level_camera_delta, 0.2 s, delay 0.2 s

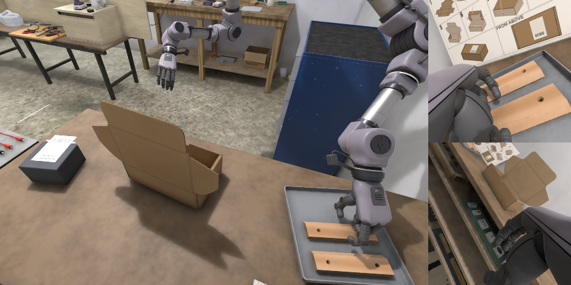R -201 500 911, -17 94 -28, 14 -26 -96, 41, tips 15 19 125, 23 75 126, 5 75 125, -13 75 122, -34 75 109. L 337 532 247, -13 99 -8, -7 7 100, 30, tips 15 -15 109, 24 -78 110, 5 -44 75, -11 -40 66, -27 -38 60. Base. Camera 561, 1 69 73, 100 -1 0

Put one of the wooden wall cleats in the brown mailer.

R499500501500500500499t500500500i500500500m500500500r500500500l500499500 L498522503500499500501t500500500i500500500m500500500r500500500l500500500 B500500500
